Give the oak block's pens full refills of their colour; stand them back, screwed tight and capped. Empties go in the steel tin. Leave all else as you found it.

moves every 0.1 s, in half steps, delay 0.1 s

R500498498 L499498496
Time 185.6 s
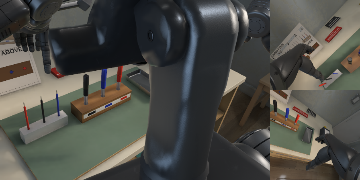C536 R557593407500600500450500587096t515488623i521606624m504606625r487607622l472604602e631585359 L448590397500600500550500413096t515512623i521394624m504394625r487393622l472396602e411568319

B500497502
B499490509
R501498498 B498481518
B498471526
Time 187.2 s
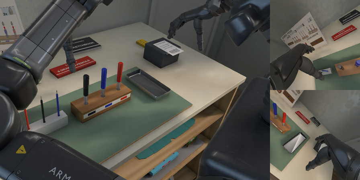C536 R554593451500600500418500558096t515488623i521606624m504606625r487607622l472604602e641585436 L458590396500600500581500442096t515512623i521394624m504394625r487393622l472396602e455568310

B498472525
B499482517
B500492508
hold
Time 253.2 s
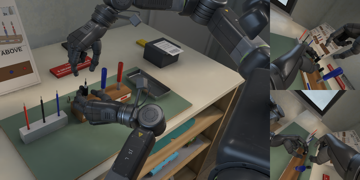C536 R476601403495600496426494433020t515521624i515570626m506544574r491540566l478539559e566562451 L478620401453521586588500548025t514473625i523434625m506433625r490460566l479461560e494645308

Rt500506500i500497500
R501498498500498500500t501503499i501494499m500500499r500500499
Rt500501500i500497500m501500500r499500500
Rt500501500
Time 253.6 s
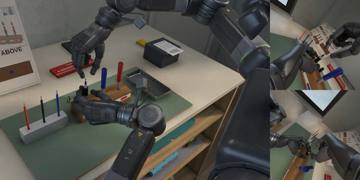C536 R478602402495600496426494433008t515530624i515563626m506544574r491540566l478539559e567562452 L478620401453521586588500548025t514473625i523434625m506433625r490460566l479461560e494645308

Rt500504499i500497499m500500498r500501498l501500499
Rt499500500i500500499m499500500r500500501l501500500
Rt500501500i500501500r500500501
Rm500500501l500500501
hold
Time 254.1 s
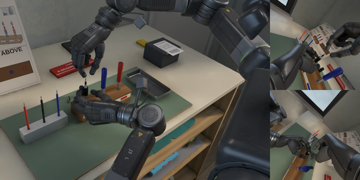C536 R478602402495600496426494433005t515532624i516561625m506544574r490540566l479539559e567562452 L478620401453521586588500548025t514473625i523434625m506433625r490460566l479461560e494645308

R500500498e500494498
R495516497
R493532496
R493538496
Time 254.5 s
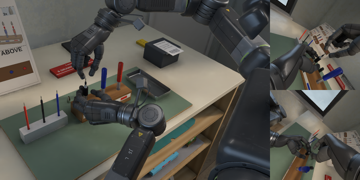C536 R477604402495600496426494433005t515532624i516561625m506544574r490540566l479539560e567562452 L478620400453521586588500548025t514473625i523434625m506433625r490460566l479461560e494645308

R497532497498500500500
R500518498
hold
hold
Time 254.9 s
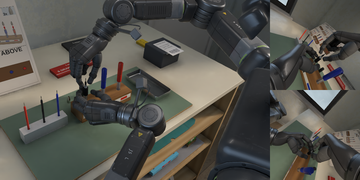C536 R476610402495600495426493433005t515532624i516561625m506544574r490540566l479539560e566565452 L478621401453521586588500548025t514473625i523434625m506433625r490460566l479461560e494645308

R501496498
hold
Rt500505500i500496500
hold
Ri501495500
Rt500504500i501495500
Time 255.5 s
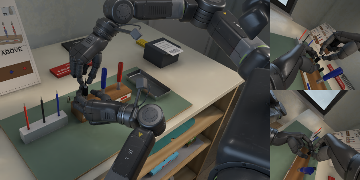C536 R476610402495600495426493433000t515536624i516558625m506544574r490540566l479539560e566565452 L478620401453521586588500548025t514473625i523434625m506433625r490460566l479461560e494645308

Rt500504500i501495500
Rt500504500i500495500
Rt500502499i500497499r500500499
Rt501505498i501494497m500500497r500500497l500500498
